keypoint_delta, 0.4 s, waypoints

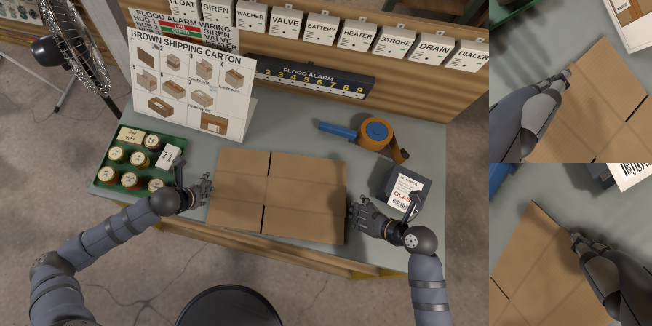R 280 890 215, -89 30 34, 41 86 31, 29, tips 56 104 74, 26 141 100, 4 154 102, -17 145 97, -40 123 85. L -65 900 269, 90 43 6, 41 -79 -45, 22, tips 56 -104 74, 26 -141 101, 6 -140 114, -18 -144 98, -40 -123 85. Base. Camera 992, -1 93 37, 100 1 0

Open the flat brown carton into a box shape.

R500502502502504501498496499t501500501i501502497m500500500r500500500l500500500 L498507503505491495498507502t501500500i501498497m496481481r500500500l500500500 B500500500
